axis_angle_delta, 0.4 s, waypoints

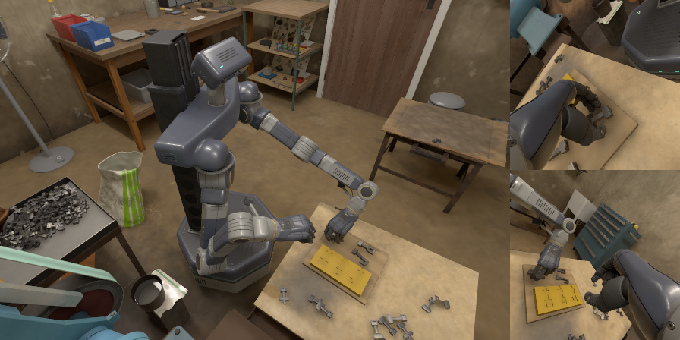R 387 -302 710, 42 22 -88, 79 40 47, 10, tips 15 29 125, 15 65 126, 6 43 74, -10 40 66, -21 39 60. L 513 -99 469, 3 4 -100, 71 70 5, 32, tips 15 -23 125, 24 -71 125, 6 -70 125, -10 -40 66, -22 -39 59. Base. Camera 362 -805 1424, -18 72 -67, 97 23 -2

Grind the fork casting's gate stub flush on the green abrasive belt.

right position: 0.0 0.0 0.0; thumb: 0.0 0.0 0.0; index: 0.0 0.0 0.0; middle: 0.0 0.0 0.0; ring: 0.0 0.0 0.0; little: 0.0 0.0 0.1
left position: 0.0 0.1 -0.2; rotation: 0.56 -0.08 0.83 0.2; gripper: 2.2; thumb: 0.0 -0.6 0.0; index: 0.0 0.4 0.0; middle: 0.0 0.5 0.0; ring: 0.0 0.0 0.0; little: 0.0 0.0 0.0
base: 0.0 0.0 0.0
